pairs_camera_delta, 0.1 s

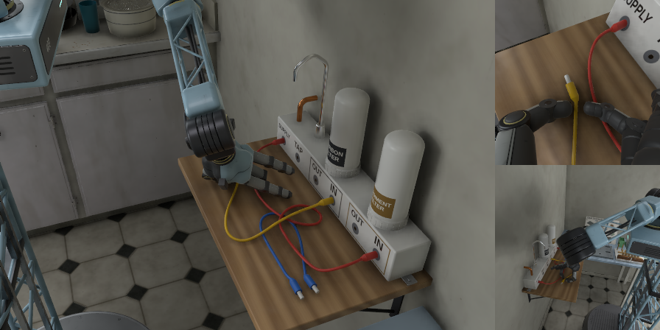R -20 40 1223, 19 37 91, 97 5 -22, 17, tips 0 -20 155, 30 124 157, 0 20 160, -30 124 158. Camera 1649, 0 -80 -60

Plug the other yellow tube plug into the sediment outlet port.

position x=+1 y=+7 z=+3 rotation rx=-0.2 ry=+0.1 rz=+0.0 grip=-6 thumb thumb_x=+0 thumb_y=+1 thumb_z=+3 index index_x=+0 index_y=-1 index_z=+0 middle middle_x=+0 middle_y=-5 middle_z=+0 ring ring_x=+0 ring_y=+2 ring_z=-2
